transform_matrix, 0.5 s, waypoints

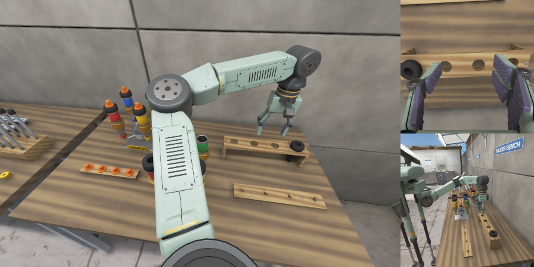R 708 -193 215, -1 1 -100, 5 100 1, 76. Base. Head 8 42. Camera 239 12 592, 74 10 -67, 14 -99 0
matrix: -0.999 0.049 -0.005 0.708 0.049 0.999 0.007 -0.193 0.006 0.007 -1.000 0.215; gripper: 0.076
base: 0.000 0.000 0.000
head: 0.139 0.732

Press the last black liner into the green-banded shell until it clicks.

matrix: -1.000 0.003 0.000 0.748 0.003 1.000 0.001 -0.350 0.000 0.001 -1.000 0.145
